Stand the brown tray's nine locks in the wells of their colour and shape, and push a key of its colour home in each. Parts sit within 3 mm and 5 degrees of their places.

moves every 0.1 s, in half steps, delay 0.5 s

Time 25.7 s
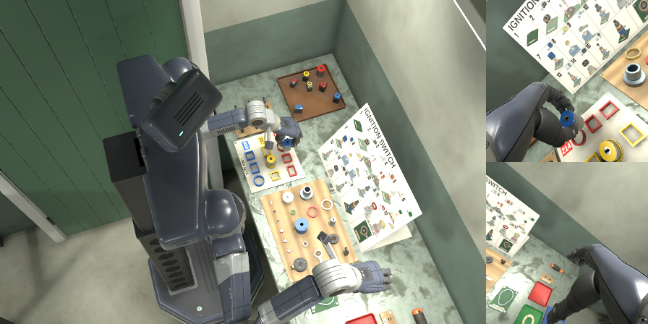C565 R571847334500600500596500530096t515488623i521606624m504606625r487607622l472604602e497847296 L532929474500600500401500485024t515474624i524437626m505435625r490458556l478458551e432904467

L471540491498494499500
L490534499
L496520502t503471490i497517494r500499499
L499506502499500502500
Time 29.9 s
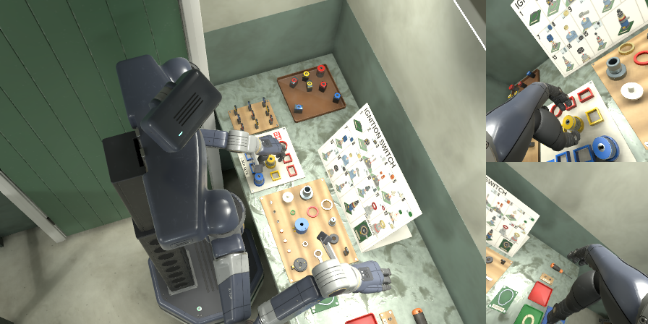C565 R571847334500600500596500530096t515488623i521606624m504606625r487607622l472604602e497847296 L521936465502600499410501457047t515484624i524423626m506423626r490459564l478461559e417899468

L574500589502474501500
L575502591502472501500
L575502591501472498500
L575504591501474498500
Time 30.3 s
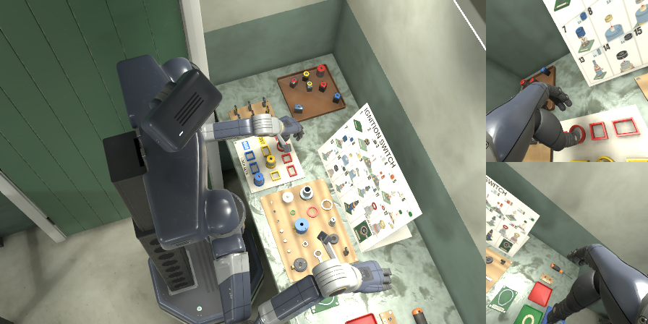C565 R571847334500600500596500530096t515488623i521606624m504606625r487607622l472604602e497847296 L538936485501600499420500440047t515484624i524423626m506423626r490459565l478461559e438905467

L575504591501474498500
L575504591501474498500
L574504589501476498500
L567506581501478498500
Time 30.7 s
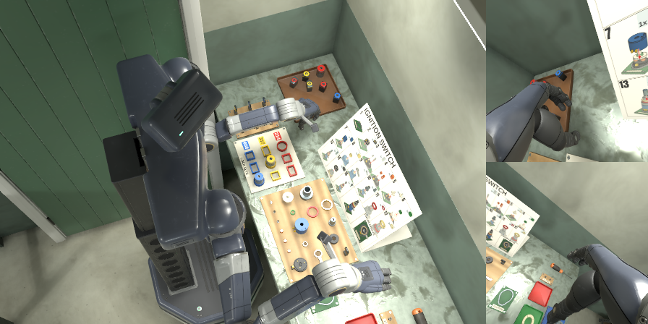C565 R571847334500600500596500530096t515488623i521606624m504606625r487607622l472604602e497847296 L557936507500600500436500423047t515484624i524423626m506423626r490459566l478461559e465905472

L556506569501482498500
L541506551501488498500
L525506532501492498500
L510504516
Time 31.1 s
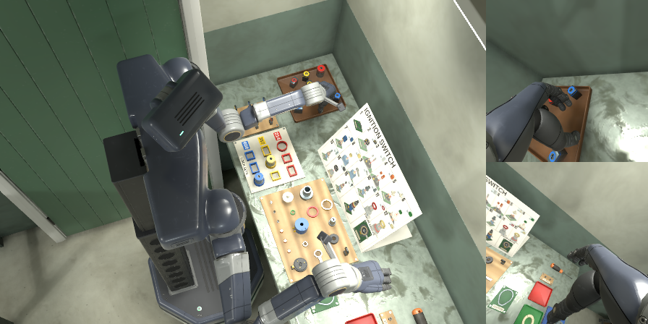C565 R571847334500600500596500530096t515488623i521606624m504606625r487607622l472604602e497847296 L572937525500600500450500413047t515484624i524423626m506423626r490459566l478461559e481899478

hold
hold
hold
hold
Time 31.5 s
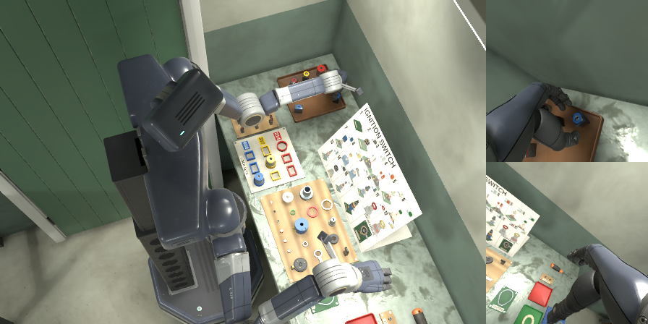C565 R571847334500600500596500530096t515488623i521606624m504606625r487607622l472604602e497847296 L584939538500600500461500408047t515484624i524423626m506423626r490459566l478461559e498887485

hold
L497500500
hold
L497500500
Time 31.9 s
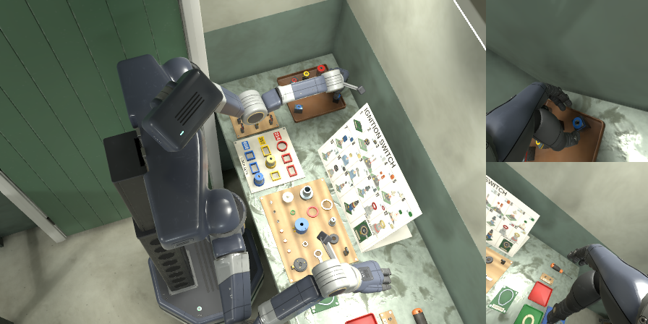C565 R571847334500600500596500530096t515488623i521606624m504606625r487607622l472604602e497847296 L585939539500600500462500408047t515484624i524423626m506423626r490459566l478461559e500885487

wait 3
L496510499t500495500i500506500m500505500
L497522497
L497532497499498502500t500495500i500506500m500506500
L496532499t500496500i500506500m500506500
L496528499500500500500t500496500i500506500m500506500
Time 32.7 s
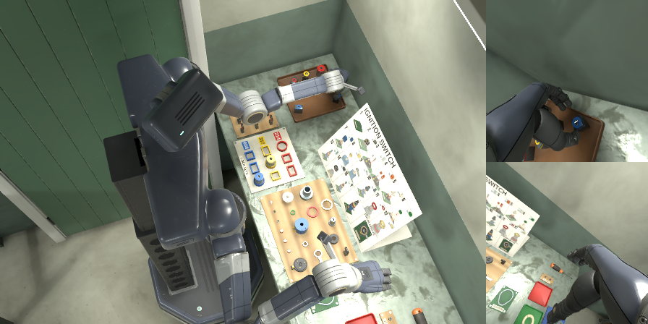C565 R571847334500600500596500530096t515488623i521606624m504606625r487607622l472604602e497847296 L585940539500600500462500408047t515484624i524423626m506423626r490459566l478461559e500885487

L497520500t500496500i500506500m500506500
Lt500495500i500506500m500506500
L496500502t500495500i500506500m500506500
Lt500495500i500506500m500506500
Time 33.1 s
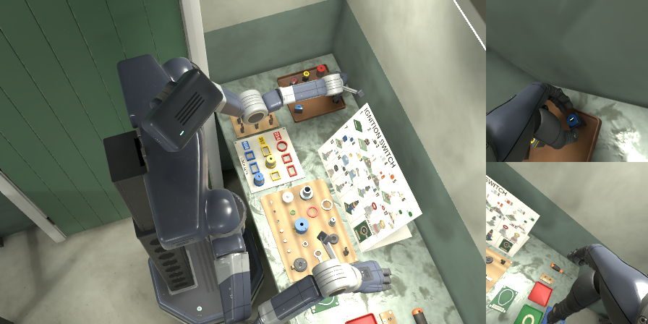C565 R571847334500600500596500530096t515488623i521606624m504606625r487607622l472604602e497847296 L585945538500600500463500407035t515479624i524429626m506429626r490459566l478461559e501884487

Lt500495499i499503499m500503499
Lt501484495i498507497m500506496r500500498l501500499
Lt502473491i498512495m499511494r500500497l501500497
Lt503471489i498514495m499513494
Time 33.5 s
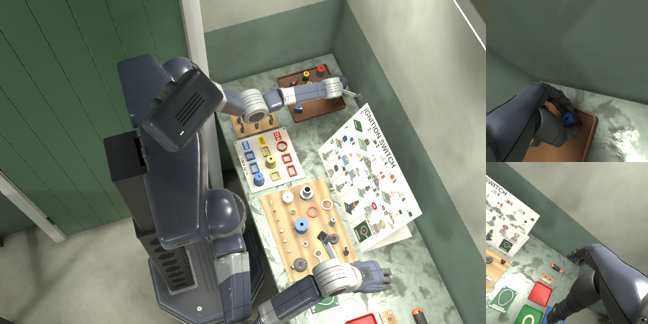C565 R571847334500600500596500530096t515488623i521606624m504606625r487607622l472604602e497847296 L585949538500600500463500407022t515474625i524437626m506437626r490459566l478461559e501884487

Li498515495m499514494r500500497l501500497
Lr500500497
L497496500l500500498
L497484500r500500497l500500498
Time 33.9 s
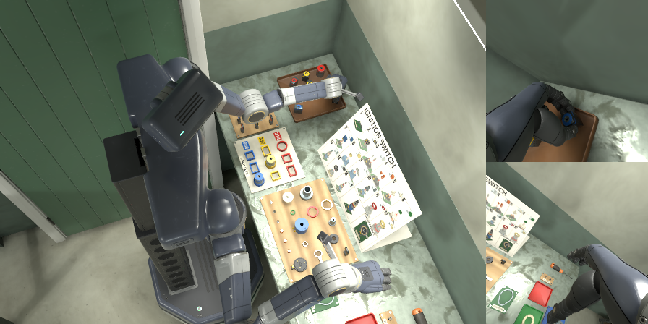C565 R571847334500600500596500530096t515488623i521606624m504606625r487607622l472604602e497847296 L585949538500600500463500407019t515472624i524438625m506438625r490459565l479461559e501884487

L496470499
L485468493500502500500r500499497l500499498
L470472480500504500500
L446476462500510500500
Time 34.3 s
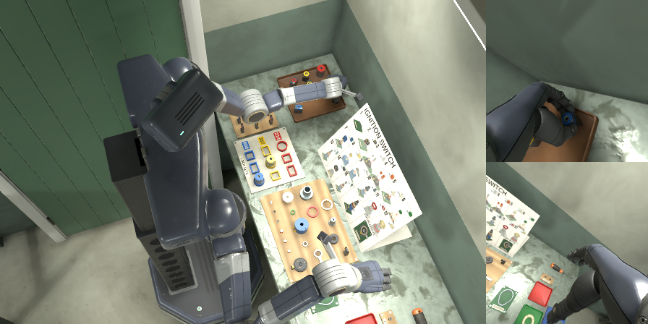C565 R571847334500600500596500530096t515488623i521606624m504606625r487607622l472604602e497847296 L585948538500600500463500407018t515471624i525439626m506438625r490460561l479461555e501884487

L425480449500518500500r500499498l500499499
L412486440500524500500
L406488435500526500500
L404490431499528502500r499499499l500499499
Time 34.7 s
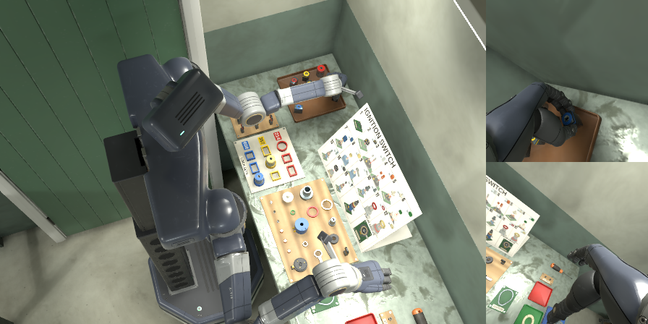C565 R571847334500600500596500530096t515488623i521606624m504606625r487607622l472604602e497847296 L583943537500600500462500408018t515471624i525439626m506438625r490459558l479460553e499886486

L404492431499530502500
L404494431499530502500
L404496431499530502500
L404496431499530502500
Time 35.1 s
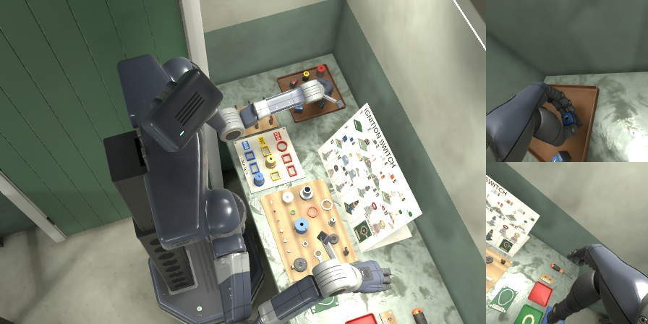C565 R571847334500600500596500530096t515488623i521606624m504606625r487607622l472604602e497847296 L567939525500600501449501414018t515471624i525439626m506438625r490458556l478459552e481899479

L403498432498530499500
L403500432498530499500
L404500431499528502500
L405502432499528502500
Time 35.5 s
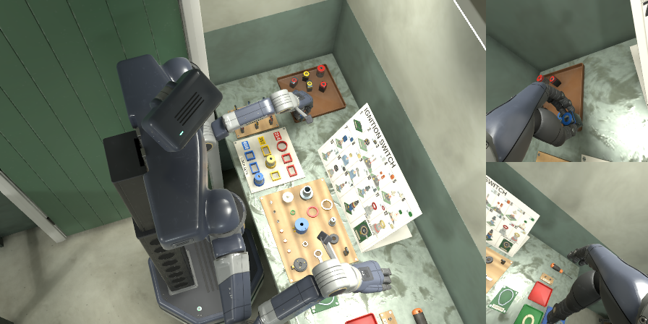C565 R571847334500600500596500530096t515488623i521606624m504606625r487607622l472604602e497847296 L546937510500600501431500427018t515471624i525439626m506438625r490458556l478458551e457906470

L406506435499528502500
L414510440500526500500i497516494r500499500
L428514449500522500500
L448518466499516502500
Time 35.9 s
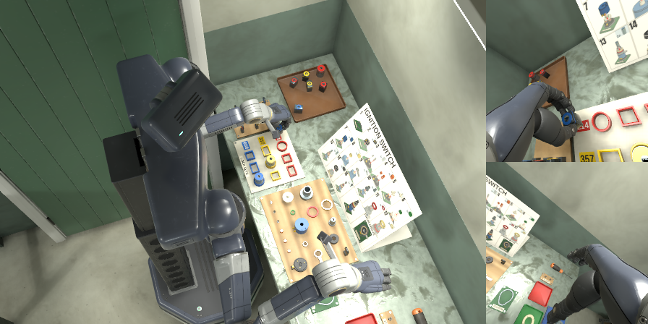C565 R571847334500600500596500530096t515488623i521606624m504606625r487607622l472604602e497847296 L524937495500600501417501445018t515471624i525439626m506438625r490458556l478458551e431904462

L467518480497510500500
L485512493
hold
hold
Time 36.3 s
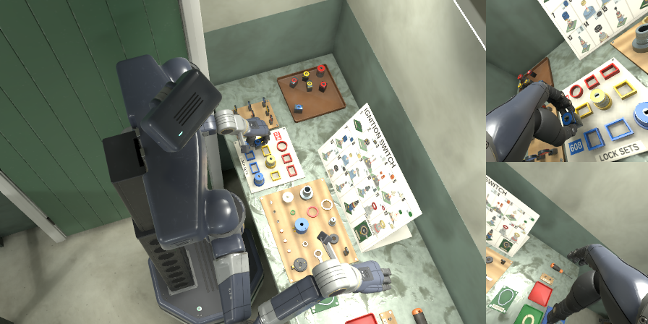C565 R571847334500600500596500530096t515488623i521606624m504606625r487607622l472604602e497847296 L505938481500600501407500462018t515471624i525439626m506438625r490457556l478458551e406891457

L499500502
hold
L499504502503498497500
L500510500502496494500
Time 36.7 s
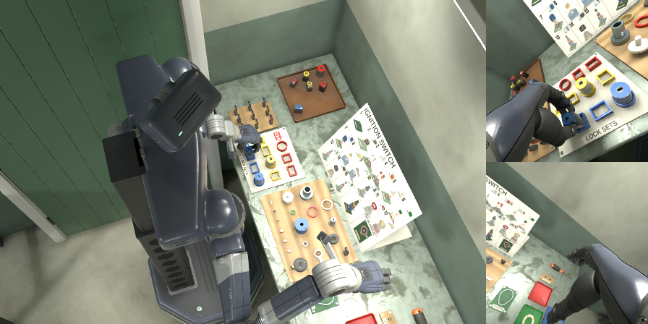C565 R571847334500600500596500530096t515488623i521606624m504606625r487607622l472604602e497847296 L499941476500600500405500468018t515472624i525439626m506438625r490457556l478458551e397883457

L498512499501496496500
L499512502
L499514502
L499514502t504472490i496516494
L499514502
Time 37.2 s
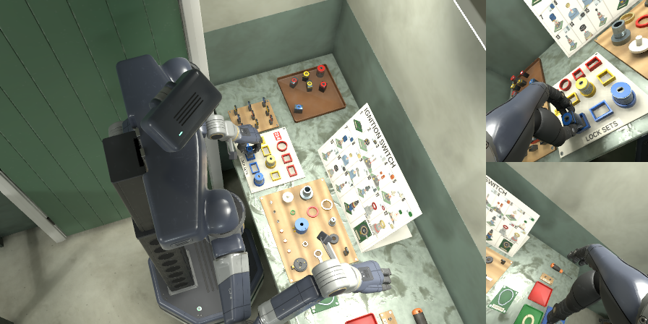C565 R571847334500600500596500530096t515488623i521606624m504606625r487607622l472604602e497847296 L500942477501600501405501468018t515472624i525439626m506438625r490457556l478458551e397883457

L499514502
hold
hold
hold
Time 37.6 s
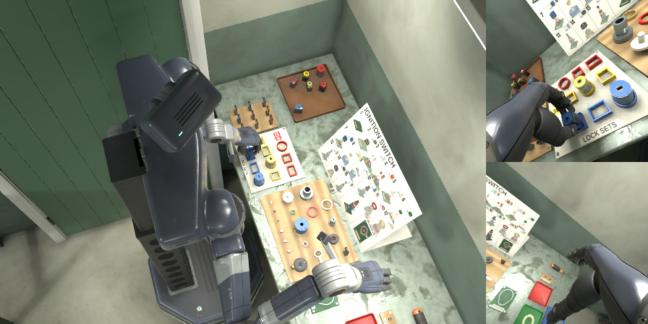C565 R571847334500600500596500530096t515488623i521606624m504606625r487607622l472604602e497847296 L500945476502600501406503466018t515472624i525439626m506438625r490457556l478458551e398883455

Lt502485496i499508497m500507497
Lt500501500i500501500m500501500
L497498500t500501500i500498500m500499500
Lt500502500i500497500m500497500
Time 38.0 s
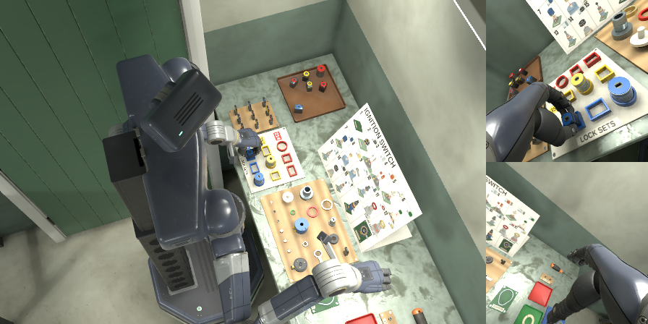C565 R571847334500600500596500530096t515488623i521606624m504606625r487607622l472604602e497847296 L500948476502600501406503466018t515472624i523439626m506438625r490457556l478458551e398883455

L499496502t500503500i500496500m500496500
L499492502t500507500i500491500m500492500r500501502l500501501
L499478502t500510500i500487500m500487500r500500504l501503503e495498509
L499466502r500501505l500501504
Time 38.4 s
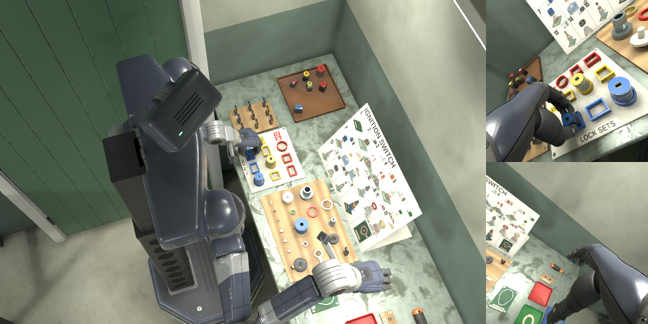C565 R571847334500600500596500530096t515488623i521606624m504606625r487607622l472604602e497847296 L500947476502600501406503466020t515473624i524438626m506438625r490457556l478458551e398883455

L508464499t500504500r500503505l500501503
L524468500r500503504l501501505
L555474513r500502503
L579484534r500500502l501500504
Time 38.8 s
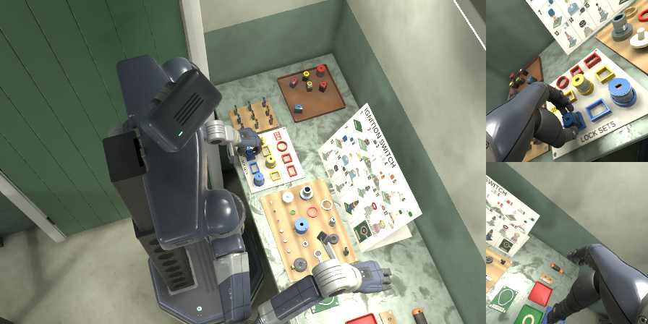C565 R571847334500600500596500530096t515488623i521606624m504606625r487607622l472604602e497847296 L500947476502600501406503466029t515477624i524433626m506433626r490457556l478458551e398883455

L591492560r500500502l500500502
L591494581
L585496591r500499501
L580498597r500499501
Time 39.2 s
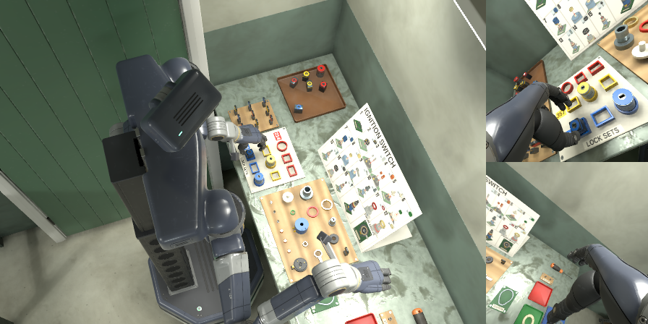C565 R571847334500600500596500530096t515488623i521606624m504606625r487607622l472604602e497847296 L502939476502600501406503466047t515484624i524423626m506422626r490460563l478461556e399885456

L575498601
L569498604503502500500
L565500606508510499500
L562502609511518499500
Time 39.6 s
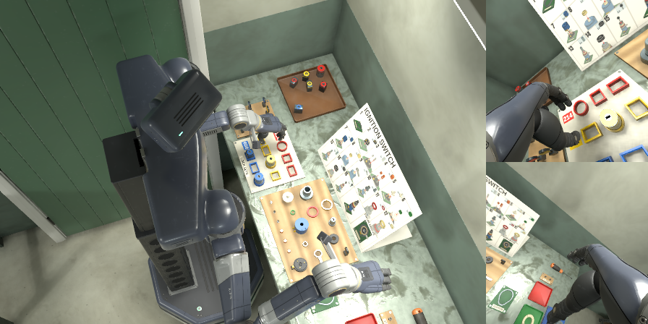C565 R571847334500600500596500530096t515488623i521606624m504606625r487607622l472604602e497847296 L522937488502600501406502466047t515484624i524423626m506422626r490460565l479461559e421900461

L558502610518528500500
L553504611526538501500
L546506613527542502500
L537506613526542501500
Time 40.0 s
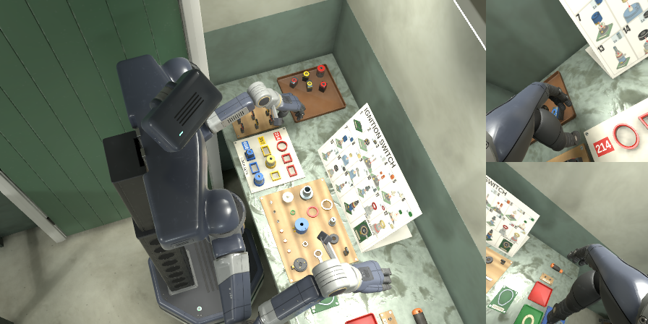C565 R571847334500600500596500530096t515488623i521606624m504606625r487607622l472604602e497847296 L539937509502600501406502467047t515484624i524423626m506422626r490460566l478461560e448906466

L520506609527542499500
L501508598527540502500
L486508569523532501500
L479506540516524500500
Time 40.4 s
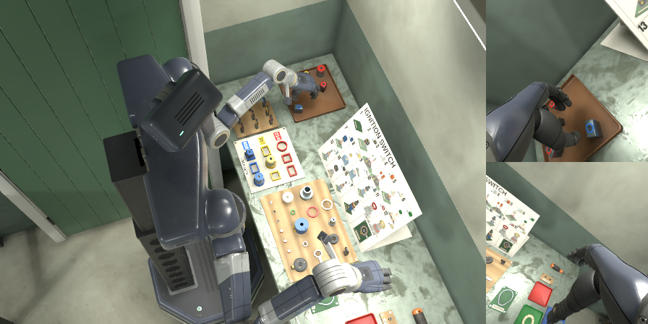C565 R571847334500600500596500530096t515488623i521606624m504606625r487607622l472604602e497847296 L553938534502599513401504488047t515484624i524423626m506422626r490460566l478461560e470904476

L484504518508512499500
L493500505
hold
hold
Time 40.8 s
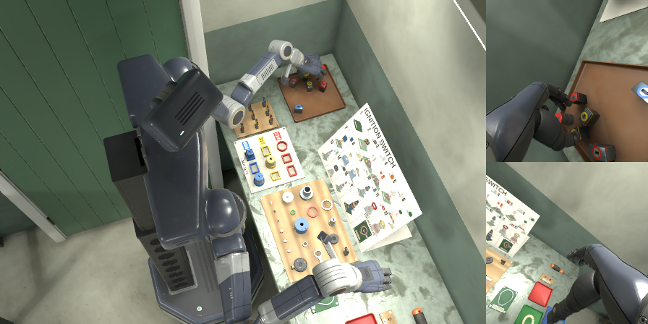C565 R571847334500600500596500530096t515488623i521606624m504606625r487607622l472604602e497847296 L558939558508595530402502520047t515484624i524422626m506422626r490460566l478461560e481896492

L497512500t500495500i500505500m500505500
L496524499i500506500
L494532500t500495500i500506500m500506500
L496534502t500495500i500506500m500506500
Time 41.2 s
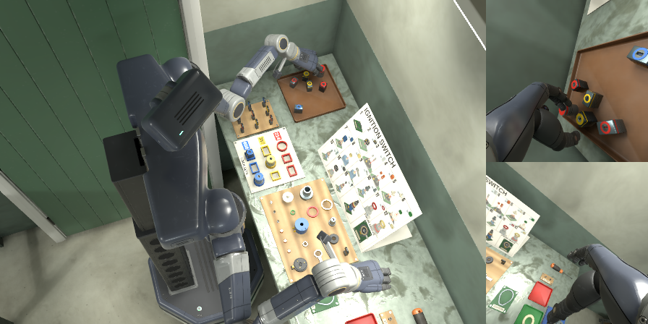C565 R571847334500600500596500530096t515488623i521606624m504606625r487607622l472604602e497847296 L556940563512593536405500530047t515484624i524422626m506422626r490460566l478461560e481895495

L497528500t500496500i500506500m500506500
L497518500t500496500i500506500m500506500
L497508500t500495500i500506500m500506500
Lt500495500i500507500m500506500
